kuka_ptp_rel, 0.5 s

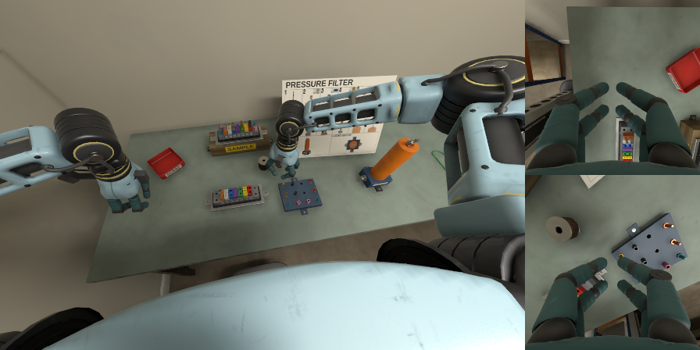R joints 100 40 -117 109 -89 67 15, 432 -139 109, 0 1 -100, -61 -79 -1, 13, tips 19 -14 131, 19 15 131, -19 15 131, -19 -15 131. L joints 103 67 -104 133 -94 98 64, 359 267 202, 1 25 -97, 100 -3 0, 9, tips 19 12 131, 19 -12 131, -19 -13 131, -19 12 131. Torso joints 790. Base. Head -11 58. Camera 121 -13 615, 52 -10 -85, -19 -98 0

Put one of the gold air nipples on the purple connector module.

R: PTP_REL {A1 -3.10, A2 0.20, A3 -2.10, A4 -1.56, A5 -3.47, A6 -3.31, A7 0.68}
R: GRIP(12.8)
L: PTP_REL {A1 0.16, A2 -0.02, A3 0.13, A4 0.07, A5 0.23, A6 0.18, A7 0.07}
L: GRIP(8.4)
SET_torso({t1 -1.3})
